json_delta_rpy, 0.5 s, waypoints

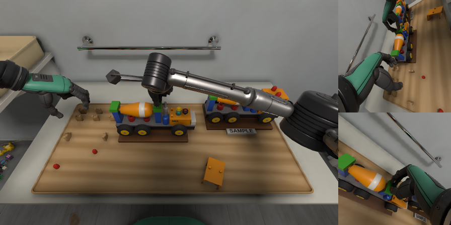R 504 42 912, 1 1 -100, 100 -1 1, 8, tips 15 35 124, 24 58 125, 6 59 125, -10 40 66, -22 39 59. L 442 300 940, 0 1 -100, -54 84 0, 59, tips 15 -10 124, 23 -83 125, 6 -83 125, -10 -40 66, -21 -40 59. Base. Head 0 43. Camera 134 0 1293, 64 0 -77, 0 -100 0

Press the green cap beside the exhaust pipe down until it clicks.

{"right": {"position": {"x": -0.8, "y": -0.9, "z": -15.7}, "rotation": {"roll": -0.3, "pitch": 0.4, "yaw": 0.0}, "grip": 0.00, "thumb": {"thumb_x": 2.0, "thumb_y": 14.7, "thumb_z": -3.9}, "index": {"index_x": -1.0, "index_y": -6.9, "index_z": -1.8}, "middle": {"middle_x": 0.0, "middle_y": -6.9, "middle_z": -2.3}, "ring": {"ring_x": 0.0, "ring_y": 0.0, "ring_z": -4.0}, "little": {"little_x": 1.1, "little_y": 0.0, "little_z": -3.4}}, "left": {"position": {"x": 0.9, "y": 0.0, "z": -0.7}, "rotation": {"roll": 0.0, "pitch": 0.1, "yaw": 0.0}, "thumb": {"thumb_x": -0.2, "thumb_y": -0.5, "thumb_z": 0.0}, "index": {"index_x": 0.2, "index_y": 0.2, "index_z": 0.4}, "middle": {"middle_x": -0.1, "middle_y": 0.4, "middle_z": 0.4}, "ring": {"ring_x": -0.1, "ring_y": 0.0, "ring_z": -0.8}, "little": {"little_x": 0.2, "little_y": 0.1, "little_z": 0.0}}, "base": {"forward": 0.0, "left": 0.1, "turn_left": 0.0}, "head": {"pan": 0.1, "tilt": 0.0}}
